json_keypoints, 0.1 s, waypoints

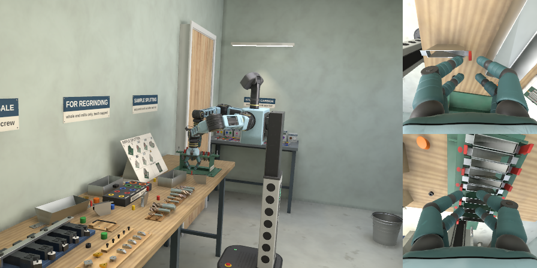R 450 3 199, -1 -1 -100, 20 -98 1, 21, tips 18 -19 131, 19 19 131, -19 18 131, -19 -19 131. L 381 278 98, 0 0 -100, 97 22 0, 22, tips 19 19 131, 19 -19 131, -19 -19 131, -19 19 131. Base. Camera -310 2284 623, 30 -94 -14, -95 -31 5
{"right": {"points": [450.3, 4.4, 319.2, 445.4, 23.7, 199.1, 453.6, -17.0, 199.4], "thumb": [18.1, -18.9, 130.8], "index": [18.6, 18.7, 131.1], "middle": [-18.6, 18.3, 130.6], "ring": [-18.6, -18.8, 131.0]}, "left": {"points": [381.6, 278.0, 218.3, 401.9, 282.3, 98.3, 360.6, 272.9, 98.4], "thumb": [18.7, 19.1, 130.7], "index": [18.6, -19.4, 130.9], "middle": [-18.6, -19.0, 131.0], "ring": [-18.6, 18.6, 131.1]}, "base": [0.0, 0.0, 0.000]}

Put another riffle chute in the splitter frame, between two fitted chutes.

{"right": {"points": [449.2, 7.5, 319.1, 444.7, 27.5, 199.0, 453.1, -13.9, 199.2], "thumb": [18.1, -18.8, 130.9], "index": [18.6, 19.1, 131.2], "middle": [-18.6, 17.9, 130.5], "ring": [-18.6, -19.1, 130.6]}, "left": {"points": [381.7, 278.3, 218.0, 401.8, 282.5, 97.9, 360.9, 273.1, 98.1], "thumb": [18.7, 18.7, 130.8], "index": [18.6, -19.3, 130.9], "middle": [-18.6, -19.1, 131.0], "ring": [-18.6, 18.7, 131.0]}, "base": [-0.1, -0.4, 0.000]}
